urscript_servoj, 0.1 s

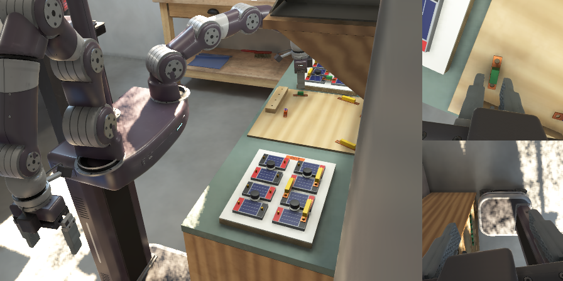R joints 80 -7 31 127 0 30 -1, 101 -421 159, 0 1 -100, -99 -17 0, 94. L joints 56 65 9 46 0 54 -42, 390 670 64, 7 9 -99, 25 -97 -7, 24. Torso joints 730. Base. Camera 680 -792 782, -37 75 -56, 91 40 -7
servoj([1.4019, -0.1253, 0.5432, 2.2154, 0.0086, 0.5161, -0.0100]) # right
rq_move(0) # right
servoj([0.9710, 1.1349, 0.1546, 0.7989, 0.0059, 0.9424, -0.7266]) # left
rq_move(191) # left
set_torso([0.730])
set_base([0.000, 0.000, 0.0000])

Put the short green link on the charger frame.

servoj([1.4012, -0.1258, 0.5431, 2.2158, 0.0084, 0.5162, -0.0091]) # right
servoj([0.9692, 1.1698, 0.1481, 0.7760, 0.0061, 0.9478, -0.7206]) # left
rq_move(182) # left
set_base([0.000, 0.000, 0.0001])
